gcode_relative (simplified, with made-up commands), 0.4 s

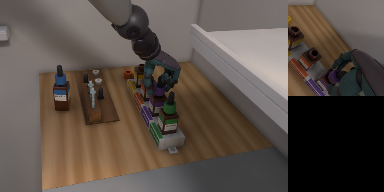R 538 -355 114, -2 0 -100, 94 -33 -2, 38, tips 15 20 124, 24 73 125, 7 73 125, -10 40 66, -21 39 60. Base. Camera -84 -709 534, 71 46 -53, 57 -82 7

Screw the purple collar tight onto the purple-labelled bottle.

G91 G1 X-0.6 Y-1.4 Z0.6 A0.2 B-0.5 C42.6 S36.6
M100 (thumb) 0.1 2.9 0.0
M100 (index) 0.0 -1.9 0.0
M100 (middle) 0.0 -2.5 0.0
